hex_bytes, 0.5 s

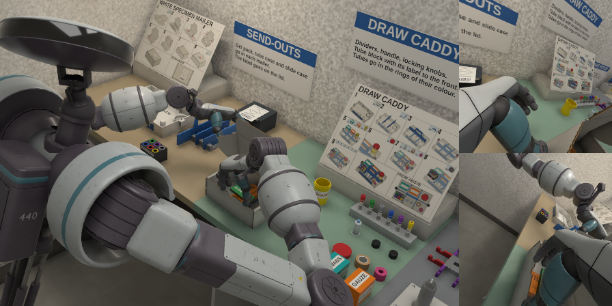R 88 1019 1290, 8 99 9, -64 -2 77, 79, tips 20 8 153, 30 106 155, 5 108 154. L 93 976 1516, 50 60 -63, -79 1 -61, 66, tips 20 -16 153, 30 -103 154, 6 -103 154. Base. Camera 1963, 4 56 83, 100 -7 0

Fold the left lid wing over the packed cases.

80080080080080080057F7FD8128017FD7FF7F7800800800986815A2DAA58076016478168317FE800800800800800800800800800
